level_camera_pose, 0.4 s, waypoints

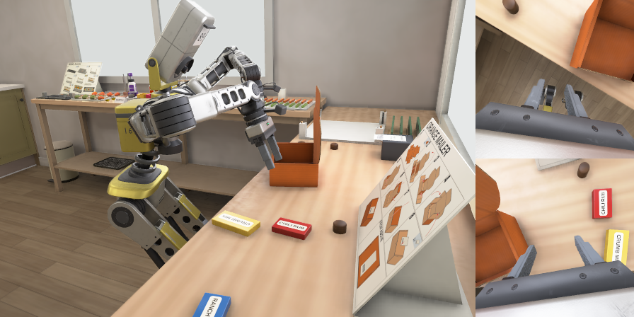R 91 339 944, 35 92 -16, -35 -3 -94, 76. L 84 331 1329, 18 98 -2, -12 0 -99, 40. Base. Camera 466, -1 33 94, 100 4 0
R523585486535592484465497406076 L521583582518598498488500401040 B500500500

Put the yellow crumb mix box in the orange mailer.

R499590456524596484445500416076 L521583582517598498488500401040
